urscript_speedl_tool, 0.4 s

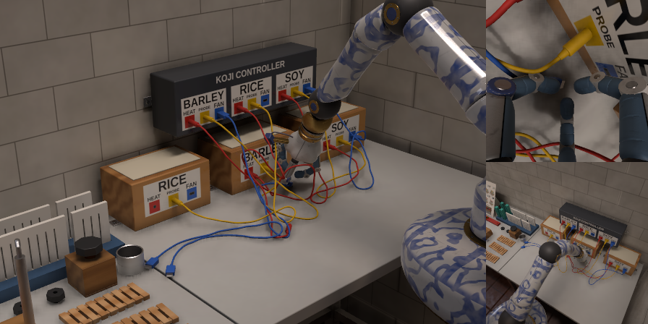R 108 721 1646, -28 88 38, 43 -24 87, 20, tips 0 -18 133, 16 9 133, -16 9 132. Base. Camera 1548, -1 38 92, 100 1 0

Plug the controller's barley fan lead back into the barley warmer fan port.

speedl(in_tool([-0.006, -0.003, 0.013, 0.00, 0.00, 0.00]), a=5)
rq_move(218)
set_thumb([0.000, 0.000, 0.000])
set_index([0.000, 0.000, 0.000])
set_middle([0.000, 0.000, 0.000])
set_base([0.000, 0.000, 0.000])
